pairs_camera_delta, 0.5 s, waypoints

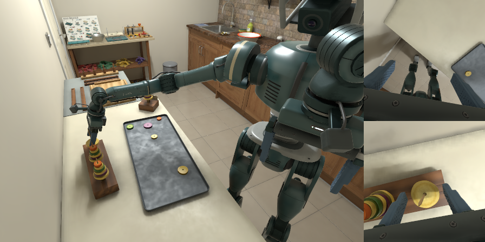R -404 78 917, -33 86 39, -46 -51 73, 70. L 211 87 375, 0 82 57, -80 -35 49, 110. Base. Camera 690, 0 -82 -57

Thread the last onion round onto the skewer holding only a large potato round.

R: position x=+22 y=-72 z=-31 rotation rx=+0.3 ry=-0.3 rz=-0.2 grip=-11 | L: position x=+0 y=+0 z=+0 | base forward=+0 left=+0 turn_left=+0.0
